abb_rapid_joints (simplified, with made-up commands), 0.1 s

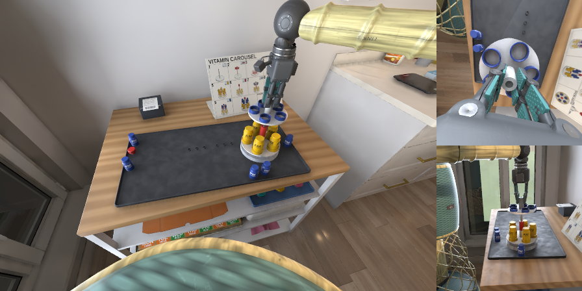R joints 117 29 80 100 113 88 -39, 699 0 1050, 0 1 -100, 95 32 1, 22. Torso joints 522. Camera 128 23 1372, 67 20 -71, 29 -96 0
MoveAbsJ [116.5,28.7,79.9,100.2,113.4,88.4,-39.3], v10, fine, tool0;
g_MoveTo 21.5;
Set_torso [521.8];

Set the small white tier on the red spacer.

MoveAbsJ [115.9,28.7,79.5,100.5,112.9,87.7,-39.1], v30, fine, tool0;
g_MoveTo 12.8;
